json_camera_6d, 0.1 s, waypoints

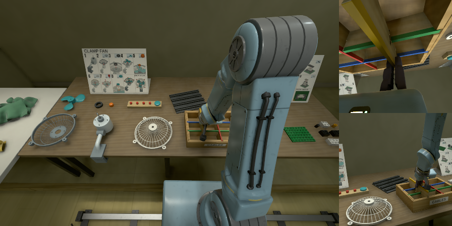R 172 51 728, 0 28 96, -100 -1 0, 4. Camera 674, 0 -65 -76
{"arm": {"position": [0.172, 0.051, 0.728], "rotation": [-0.009, 0.960, -0.279, -1.000, -0.009, 0.000], "gripper": 0.004}}

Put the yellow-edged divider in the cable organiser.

{"arm": {"position": [0.172, 0.058, 0.736], "rotation": [-0.015, 0.964, -0.267, -1.000, -0.014, 0.004], "gripper": 0.000}}
